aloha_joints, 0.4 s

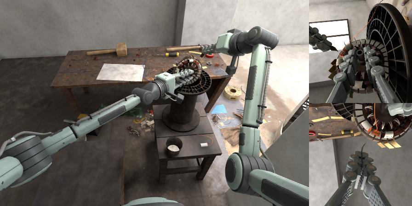R joints 32 3 16 97 21 -78 -3, 742 -273 762, 81 22 -55, -2 94 35, 0. L joints 46 9 -67 69 66 -4 77, 697 -200 678, 59 -80 -14, -20 3 -98, 15. Torso joints 229. Camera 149 -8 1091, 70 -7 -71, -9 -100 0
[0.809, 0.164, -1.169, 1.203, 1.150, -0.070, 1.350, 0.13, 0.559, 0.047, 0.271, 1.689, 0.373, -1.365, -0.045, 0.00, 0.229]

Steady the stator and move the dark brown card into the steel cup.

[0.809, 0.164, -1.170, 1.202, 1.152, -0.066, 1.350, 0.00, 0.482, 0.068, 0.267, 1.836, 0.496, -1.388, -0.153, 0.00, 0.229]
